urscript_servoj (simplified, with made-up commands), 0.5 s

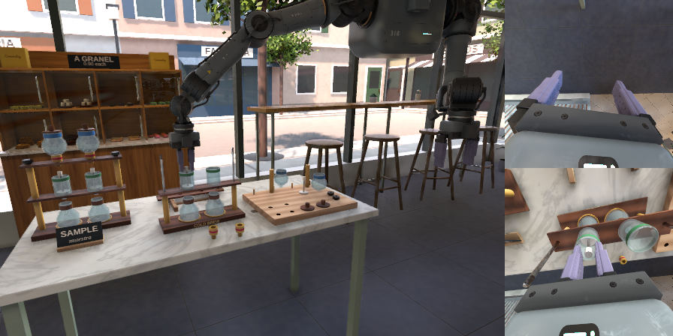R joints 11 81 -88 39 -17 40 65, 87 -839 931, 0 0 -100, -23 97 0, 26. L joints 9 -7 -40 89 -1 -101 41, 389 -50 967, 0 0 -100, 0 100 0, 94. Torso joints 623. Base. Camera 1110 -818 1181, -95 20 -25, 21 98 -2
right: servoj([0.1895, 1.4162, -1.5346, 0.6843, -0.2987, 0.7039, 1.1307])
right: rq_move(186)
left: servoj([0.1501, -0.1278, -0.6915, 1.5595, -0.0088, -1.7565, 0.7101])
left: rq_move(0)
set_torso([0.623])
set_base([0.000, 0.000, 0.0000])

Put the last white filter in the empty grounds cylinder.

right: servoj([0.1817, 1.5265, -1.5160, 0.8297, -0.3046, 0.6689, 1.1380])
right: rq_move(167)
left: servoj([0.1496, -0.1270, -0.6911, 1.5607, -0.0091, -1.7570, 0.7098])
set_base([0.000, 0.000, 0.0005])
